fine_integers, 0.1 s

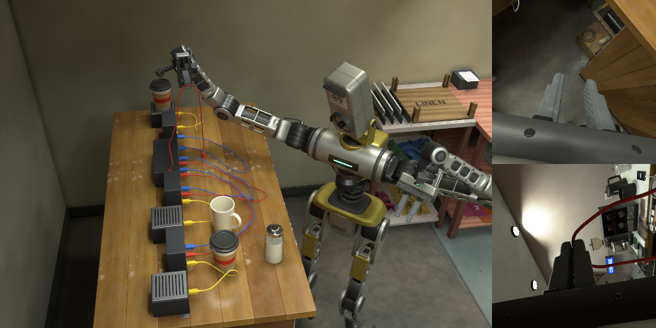R 391 -470 1540, 71 71 0, -1 0 -100, 3. L 345 298 1301, 56 -9 -82, -17 -99 0, 25. Base. Camera 1585 534 2411, -66 -43 -61, -54 84 0
39142,-46974,154024,-14855,6165,-6077,345,34461,29784,130098,29408,-2531,9254,2520,0,0,0

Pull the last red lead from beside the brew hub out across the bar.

38966,-47112,154022,-14842,6168,-6081,598,34510,29650,130098,29409,-2532,9260,2520,0,-2,-516
